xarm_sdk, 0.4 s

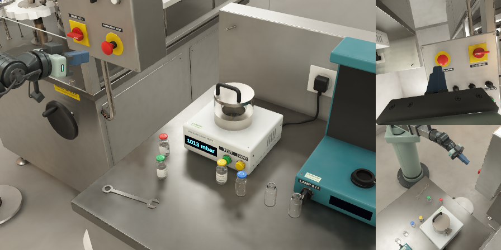R 704 598 226, 68 68 -27, -71 71 0, 0. Camera 840 -425 727, 10 80 -60, 99 -16 -4
arm.set_servo_cartesian([704.0, 597.6, 226.1, 180.0, 74.2, -134.9])
arm.set_gripper_position(0)

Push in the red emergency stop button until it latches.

arm.set_servo_cartesian([704.3, 601.2, 226.1, 180.0, 74.8, -134.9])
arm.set_gripper_position(4)
